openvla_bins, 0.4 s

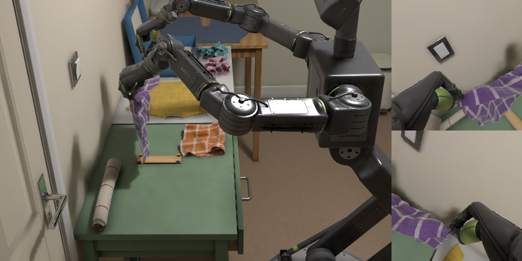R -184 -285 1943, -11 89 45, -99 -9 -7, 0, tips 15 39 124, 24 48 125, 6 48 124, -10 43 56, -22 42 51. L -196 -110 1645, -11 75 65, 98 17 -3, 0, tips 15 -48 123, 25 -46 124, 6 -52 125, -10 -43 56, -22 -42 51. Base. Camera 1828, -3 -87 -50

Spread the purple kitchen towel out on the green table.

118 154 74 131 121 137 0 128 128 128 128 128 128 128 128 128 128 128 128 128 128 128 117 158 68 124 122 135 0 128 128 128 128 128 128 128 128 128 128 128 128 128 128 128 128 128 128
